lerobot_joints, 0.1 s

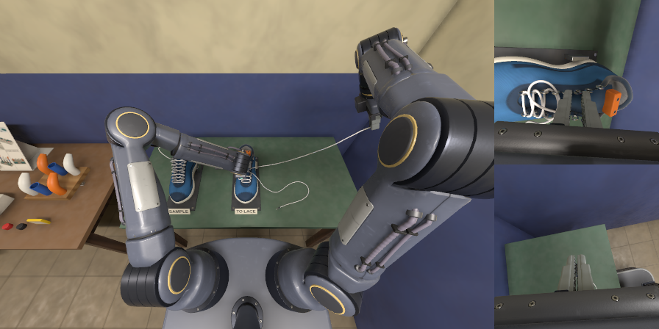R joints -46 25 -65 76 -26 83 -96, 450 -398 460, -6 -49 -87, -99 12 0, 3. L joints 1 54 35 112 -106 54 15, 506 27 160, 55 0 -84, 84 0 55, 14. Torso joints 580. Base. Head 0 54. Camera 46 0 804, 59 0 -81, 0 -100 0
{"right_j1.pos": -46.2, "right_j2.pos": 25.3, "right_j3.pos": -64.6, "right_j4.pos": 76.4, "right_j5.pos": -25.9, "right_j6.pos": 83.1, "right_j7.pos": -95.7, "right_grip.pos": 2, "left_j1.pos": 0.8, "left_j2.pos": 54.3, "left_j3.pos": 35.2, "left_j4.pos": 111.8, "left_j5.pos": -106.1, "left_j6.pos": 54.4, "left_j7.pos": 14.7, "left_grip.pos": 13, "t1.pos": 579.5, "forward.pos": 0.0, "left.pos": 0.0, "turn_left.pos": 0.0, "pan.pos": 0.0, "tilt.pos": 54.0}

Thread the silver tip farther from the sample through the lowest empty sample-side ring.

{"right_j1.pos": -44.9, "right_j2.pos": 26.1, "right_j3.pos": -68.4, "right_j4.pos": 71.5, "right_j5.pos": -29.9, "right_j6.pos": 84.0, "right_j7.pos": -100.1, "right_grip.pos": 0, "left_j1.pos": 0.8, "left_j2.pos": 54.3, "left_j3.pos": 35.2, "left_j4.pos": 111.8, "left_j5.pos": -106.2, "left_j6.pos": 54.4, "left_j7.pos": 14.7, "left_grip.pos": 13, "t1.pos": 579.7, "forward.pos": 0.0, "left.pos": 0.0, "turn_left.pos": 0.0, "pan.pos": 0.0, "tilt.pos": 54.0}
